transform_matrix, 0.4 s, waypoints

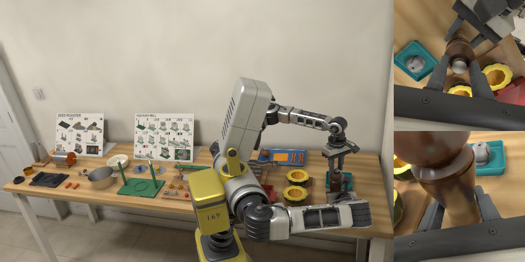R 512 136 70, 23 87 -42, 97 -26 0, 47. L 511 132 202, -1 0 -100, -99 -15 1, 34. Base. Camera -162 -960 1080, 9 89 -45, 97 -18 -16
right matrix: 0.115 0.965 0.235 0.512 0.409 -0.261 0.874 0.136 0.905 -0.004 -0.425 0.070; gripper: 0.047
left matrix: 0.152 -0.988 -0.006 0.511 -0.988 -0.152 -0.003 0.132 0.002 0.007 -1.000 0.202; gripper: 0.034
base: 0.000 0.000 0.000

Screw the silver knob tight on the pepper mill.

right matrix: 0.114 0.965 0.237 0.512 0.410 -0.262 0.874 0.136 0.905 -0.002 -0.425 0.070; gripper: 0.037
left matrix: 0.152 -0.988 -0.006 0.511 -0.988 -0.152 -0.003 0.131 0.002 0.007 -1.000 0.202; gripper: 0.000
